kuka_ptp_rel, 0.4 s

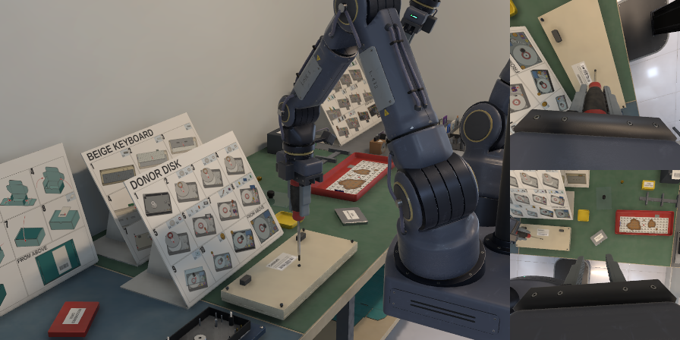R joints 23 -23 11 105 -7 72 -24, 326 -326 463, 39 5 -92, 15 -99 1, 38. L joints -45 42 -24 107 -3 42 -88, 406 39 177, 0 0 -100, -90 43 0, 29. Torso joints 589. Base. Camera -235 1229 754, 50 -80 -34, -85 -53 -2

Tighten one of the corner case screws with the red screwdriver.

L: PTP_REL {A1 -13.27, A2 4.47, A3 -11.74, A4 -1.45, A5 14.16, A6 2.71, A7 41.31}
L: GRIP(0.0)
